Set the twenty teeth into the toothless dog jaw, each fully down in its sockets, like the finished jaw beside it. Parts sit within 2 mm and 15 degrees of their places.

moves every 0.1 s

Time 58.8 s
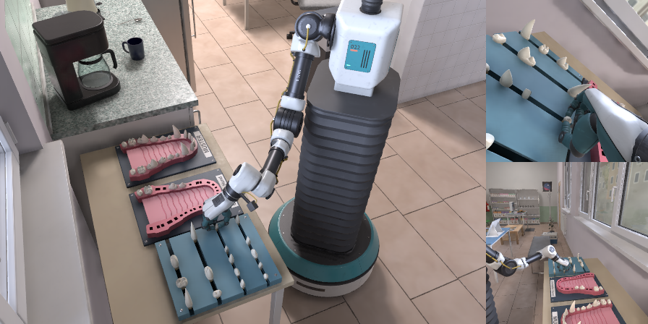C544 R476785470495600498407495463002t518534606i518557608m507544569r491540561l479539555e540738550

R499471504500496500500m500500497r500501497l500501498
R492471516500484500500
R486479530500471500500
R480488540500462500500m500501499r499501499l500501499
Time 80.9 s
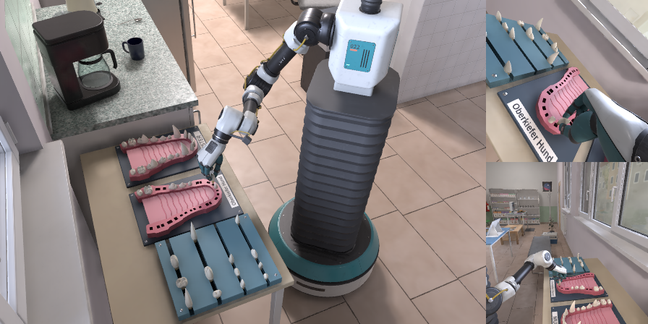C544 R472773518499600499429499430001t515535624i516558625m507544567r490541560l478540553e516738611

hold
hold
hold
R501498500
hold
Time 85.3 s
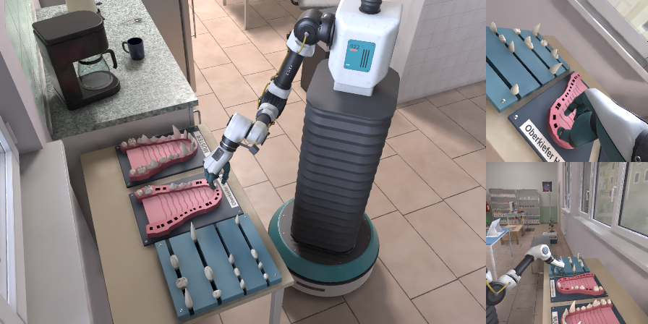C544 R479770503500600499420500441014t515527625i515567625m506544571r490540565l479540559e529747590

R535498438500518501500m500500502
R536500438501518501500m500500502
R532502446500515501500m500500502
R523508462500510501500m500500502
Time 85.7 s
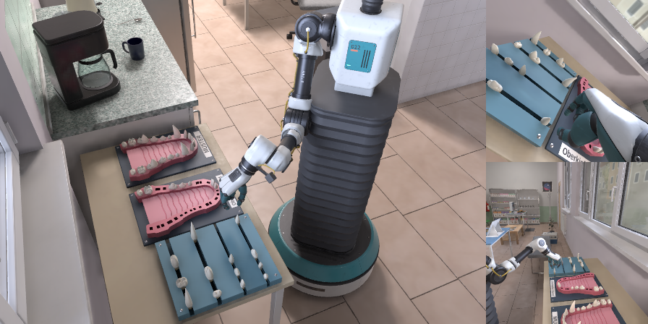C544 R492771480499600500409499459014t515526625i515568625m506543573r490540566l479539559e550745560

R513512478500506501500
R506509491
R502503497
hold
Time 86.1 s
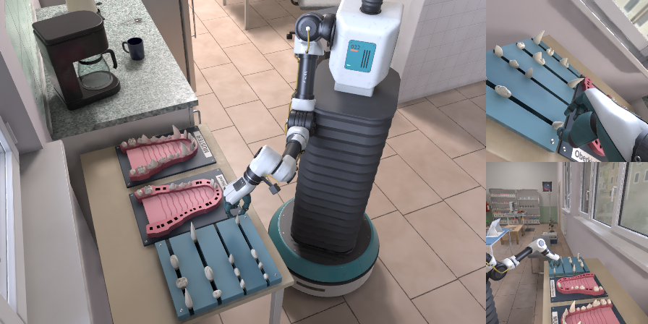C544 R494774476499600500407499463014t515526625i515568625m506543574r490540566l479539559e553743555

hold
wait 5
R501498502
hold
hold
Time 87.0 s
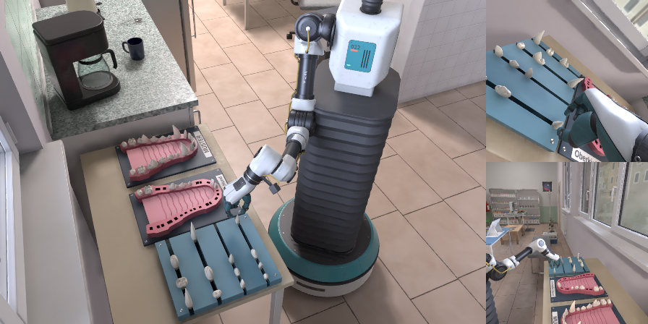C544 R494774477499600500407499462014t515526625i515568625m506543574r490540566l479539559e553743555

hold
R501507501t500502500i500499500
R502516502t500507499i501494499m500500499r500500499l500500499
R502519502t500502500i500498500m500500501r499500500l500499500
R501513501t500505499i500495499m500500499r500500499l500500499
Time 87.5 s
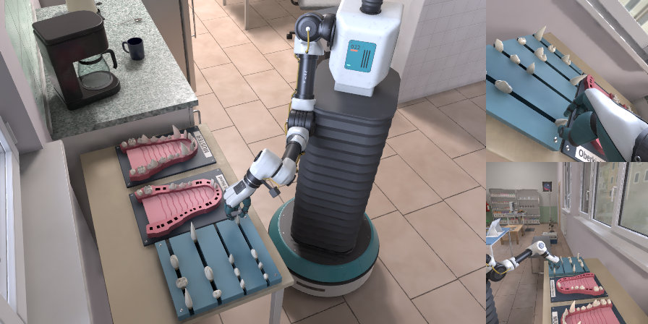C544 R494779477499600500407499462008t515531624i515564625m506543573r490540565l479539559e553743557

R501506500t500503500i500497500m500500501r500500501l500500501
R501503500
Rt500503501i500498501
Rt500501500i500497500
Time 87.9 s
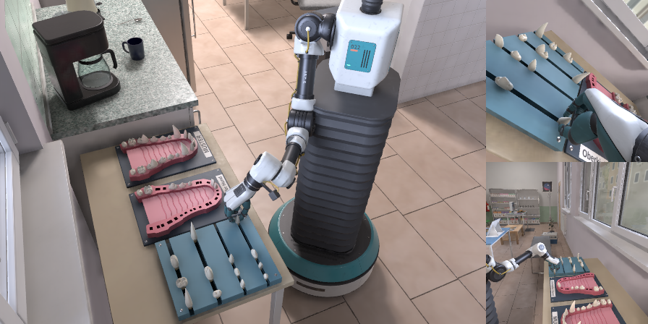C544 R494782477499600500407499462004t515533624i515562625m507543574r490540566l479539560e553743557

Rt500499500i501496500
R501499501i501495500
Rt500505499i500498499r500500499
Rt501511497i501496498m500500497r500500497l500500498
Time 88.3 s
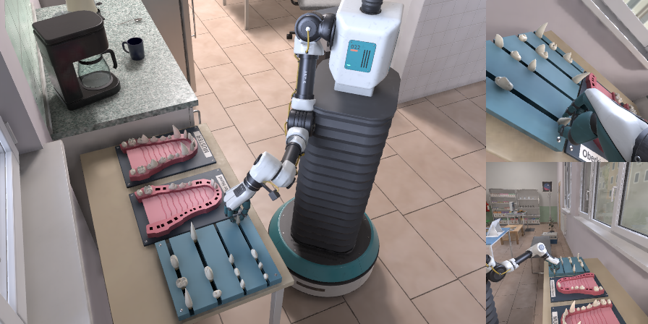C544 R494782477499600500407499462004t515532625i516559626m507543574r490540566l479539560e553744557

Rl501500497
R501498500t501508498i501494498m500500497r500500497
R501495500m500500497r500500497l501501497
R501490500t500506498m500500497r500500497
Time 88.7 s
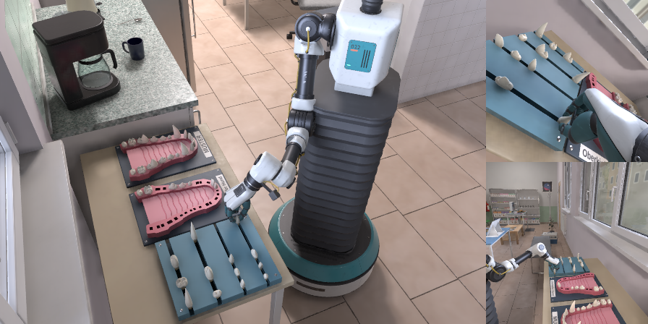C544 R494781477499600500407499462002t515535624i516560625m507543571r490540562l479539556e553744557

R501478501t500505499m500500497r500500497l500500498
R499466504499497500500t500503499i500496499m500500497r500501498l500501498
R490457517500487500500
R480459533500477500500t501504499
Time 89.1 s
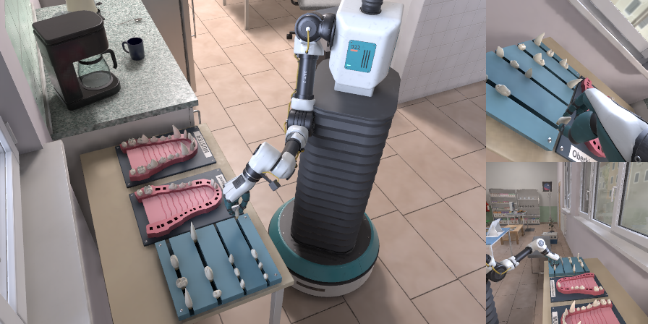C544 R493771479499600499410499457002t515534624i516560625m507544567r491541559l479541554e552744558

R472471546500472500500m500500501r499501501l500500501
R469483552500472500500
R471492549500474500500
R475496543500477500500
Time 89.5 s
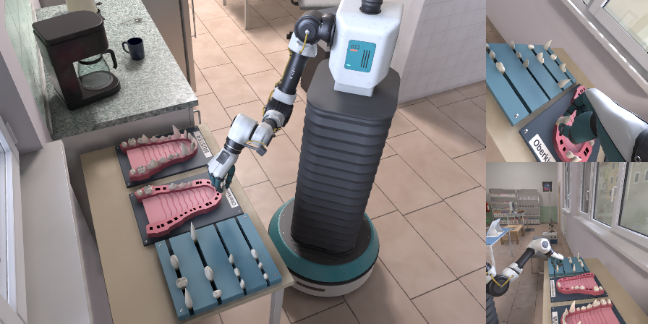C544 R481763497499600499431498428002t516535624i516560625m507544568r490541560l478541555e531746581

R478499539500479500500t500505499
R479503537500480500500i501495499r500500499
R479508537500479500500t500506498i501494498m500501499l500500499
R478513537500479499500i501493498m500501498r500501498
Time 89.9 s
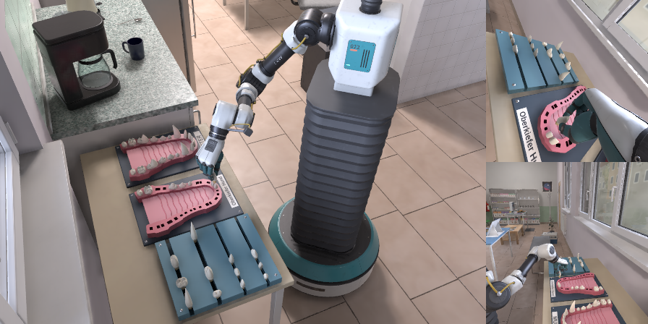C544 R472764512499600499454498411001t515535624i516559625m507544567r490541560l478541554e506731610

R483518529500483499500t501506498r500501498l500500498
R489523518500489499500m500500498
R496520507500495500500
R498511502500498500500t500504499i500497499m499500500l501500500
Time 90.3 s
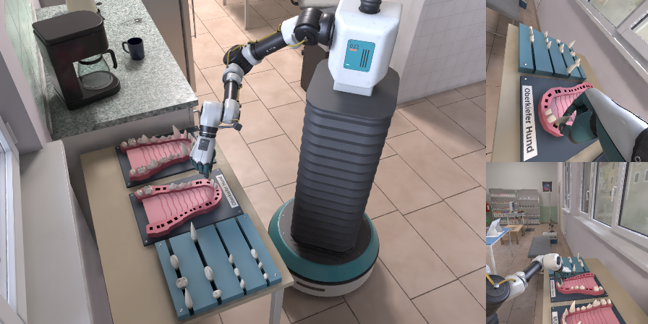C544 R467773521500600499470499405001t516535624i516559625m507545565r490542558l478541553e497717621

R500503500m500500501r500500501l501500501
Rm500499502r500499502
Rl500500501
hold
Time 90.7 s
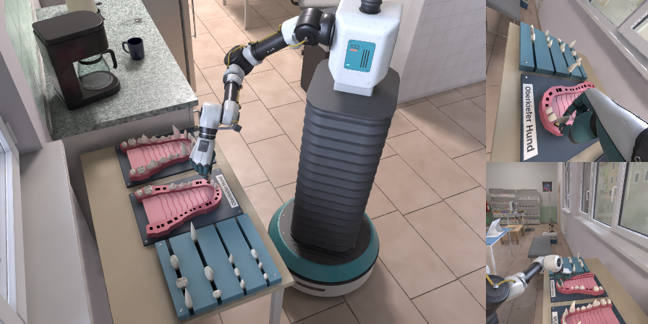C544 R467774521500600499470499405001t515535624i516559625m507544567r490541560l479541554e498718621

hold
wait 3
R501499498
hold
hold
